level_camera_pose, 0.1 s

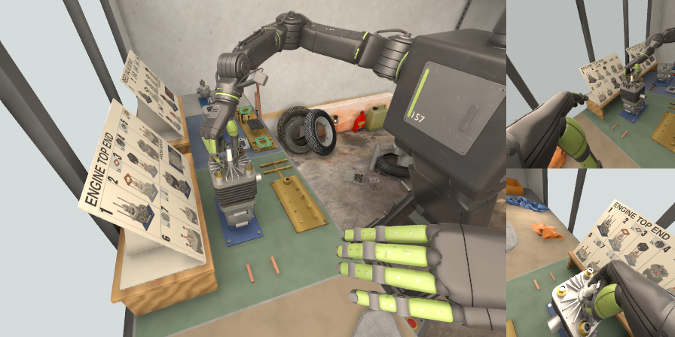R -76 369 475, 20 96 -18, -68 1 -74, 11, tips 15 29 124, 15 68 125, 7 43 74, -10 40 66, -21 40 59. L 163 265 145, -19 86 47, 96 27 -10, 96, tips 7 30 114, 22 -117 119, 4 -118 124, -14 -119 117, -38 -123 85. Base. Camera 623, -3 65 76, 100 4 0
R481592369520596482432501426011t500500500i500500500m500500500r500500500l500500500 L541566286481586547596527490096t500500500i500500500m500500500r500500500l500500500 B500500500

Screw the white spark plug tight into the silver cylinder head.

R481593369520596482432501426006t500504500i500496500l500500499 Lt501500500l500499500
